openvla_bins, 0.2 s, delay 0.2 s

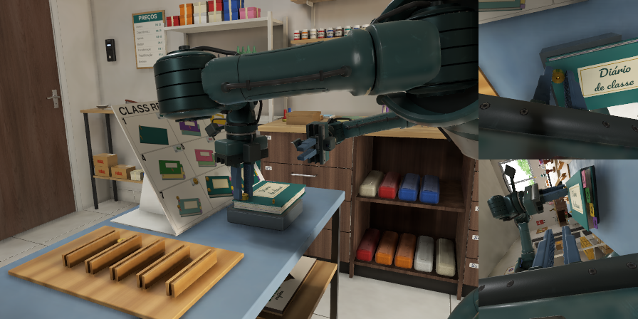R 164 -17 1012, -57 31 -76, 10 95 31, 14. L 8 72 855, 3 97 23, 80 -16 58, 19. Base. Camera 322, -3 -98 -22

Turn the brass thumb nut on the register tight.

128 128 128 128 128 128 32 128 128 128 131 217 147 30 128 128 128
